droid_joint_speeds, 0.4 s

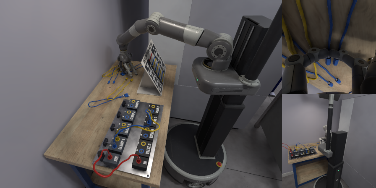R joints 23 74 -23 55 -126 -71 9, 662 -362 9, 2 14 -99, -77 63 7, 0, tips 0 -12 159, 30 121 160, 0 9 161, -30 121 160. Torso joints 866. Base. Camera 430 793 747, 6 -76 -65, -100 -6 -2

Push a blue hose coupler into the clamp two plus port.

[0.00, -0.11, 0.03, 0.07, -0.05, -0.04, 0.03, 1.00, 0.000, 0.005, -0.004, 0.000, -0.022, 0.017, 0.000, -0.005, -0.007, 0.000, -0.025, 0.015, 0.006, 0.000, 0.000, 0.000]
